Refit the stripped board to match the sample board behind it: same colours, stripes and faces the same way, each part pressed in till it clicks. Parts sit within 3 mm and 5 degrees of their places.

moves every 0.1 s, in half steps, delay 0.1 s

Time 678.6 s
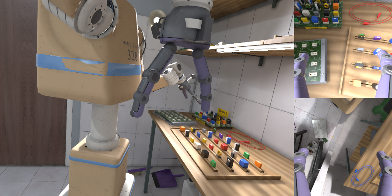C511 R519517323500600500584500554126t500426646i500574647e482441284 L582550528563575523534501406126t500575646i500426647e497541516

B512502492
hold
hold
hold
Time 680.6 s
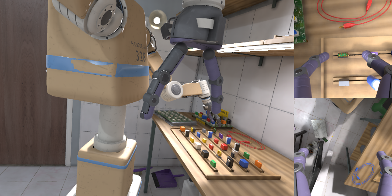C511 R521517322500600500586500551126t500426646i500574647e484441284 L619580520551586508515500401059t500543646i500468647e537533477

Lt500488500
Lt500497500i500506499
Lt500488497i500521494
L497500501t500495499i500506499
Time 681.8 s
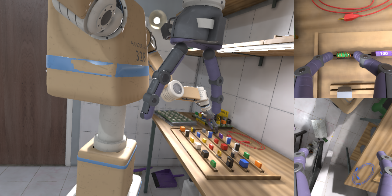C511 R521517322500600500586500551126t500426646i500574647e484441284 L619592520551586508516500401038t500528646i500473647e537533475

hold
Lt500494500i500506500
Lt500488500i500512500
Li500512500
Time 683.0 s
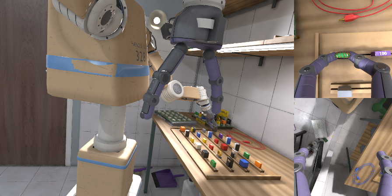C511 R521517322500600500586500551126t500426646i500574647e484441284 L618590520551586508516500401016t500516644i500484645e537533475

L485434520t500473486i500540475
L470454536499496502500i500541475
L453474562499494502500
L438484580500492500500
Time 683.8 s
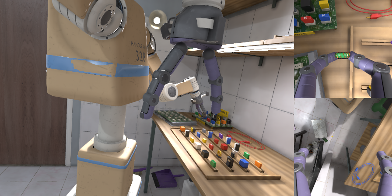C511 R521517322500600500586500551126t500426646i500574647e484441284 L602576542550586512522500403016t500516644i500484645e532537486

L431496588499492502500
L430498590500490500500
L431498588500490500500
L430500590502492501500
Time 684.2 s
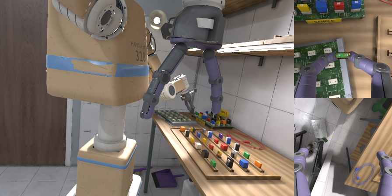C511 R521517322500600500586500551126t500426646i500574647e484441284 L588575561549586514528500404016t500516644i500484645e531537494

L431502588502492501500
L429502589500490500500
L431502588499490502500
L432504584501492503500
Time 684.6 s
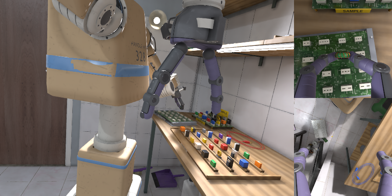C511 R521517322500600500586500551126t500426646i500574647e484441284 L573576580549586518534500406016t500516644i500484645e532534506

L438504576502492501500
L451502561502492501500
L466500543
L476498526
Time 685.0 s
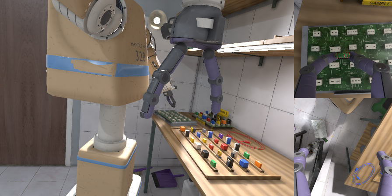C511 R521517323500600500586500551126t500426646i500574647e484441284 L561578596547586520539500408016t500516644i500484645e529529518

L488496511500498500500
hold
hold
hold
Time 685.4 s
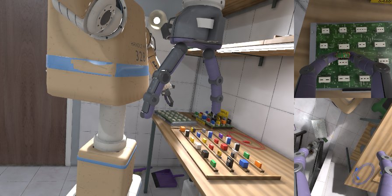C511 R522517322500600500586500551126t500426646i500574647e484441284 L558578600547586521540500409016t500516644i500484645e528528521

hold
R496498499
L499496497
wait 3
L506500500
L516504503
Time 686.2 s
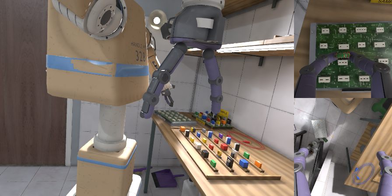C511 R521517322500600500586500551126t500426646i500574647e484441284 L558578600547586521541500409016t500516644i500484645e528528521

L526510509
L530518511500502500500
L519532507
L506538502
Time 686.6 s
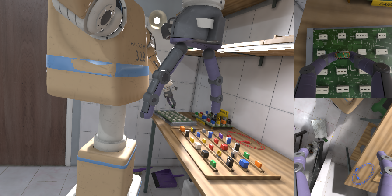C511 R521517322500600500586500551126t500426646i500574647e484441284 L564582602547586520540500408016t500516644i500484645e530525523

L501534498
L499522497
L496514499
L496510499
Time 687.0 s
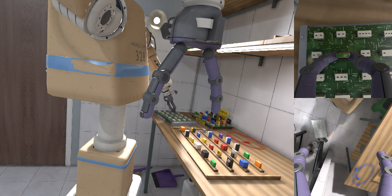C511 R521517323500600500586500551126t500426646i500574647e484441284 L565589602547586520540500408016t500516644i500484645e530524525

L498510499
L499510497500502500500t500475488i500537479
Lt500478490i500534482
Lt500475488i500537479
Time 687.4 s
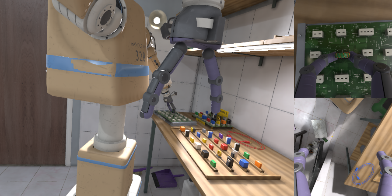C511 R521517322500600500586500551126t500426646i500574647e484441284 L565591602547586520539500408016t500516644i500484645e529524526

Lt500473485i500541474
hold
L499502497
L499506497i500541475
L501512498
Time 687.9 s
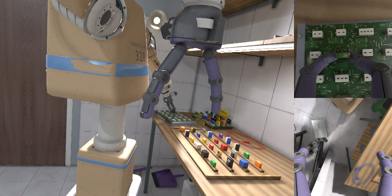C511 R521517322500600500586500551126t500426646i500574647e484441284 L565591602547586520539501408016t500516644i500484645e529524526

L501516498
L503520499
L503522499
L501518496
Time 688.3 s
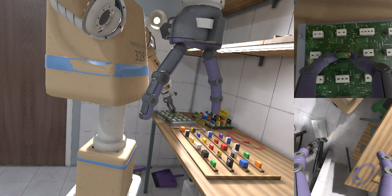C511 R521517322500600500586500551126t500426646i500574647e484441284 L565591602547586521539502408016t500517644i500484644e528524526

L499506496
L498492495
L498490495
hold
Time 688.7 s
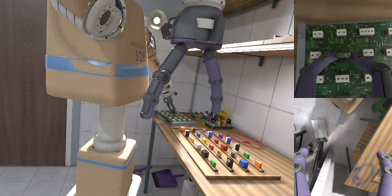C511 R522517323500600500586500551126t500426646i500574647e485441284 L565591602547586521539501408016t500517644i500484645e529524525

hold
hold
Lt500478490i500533483
Lt500492498i500512496
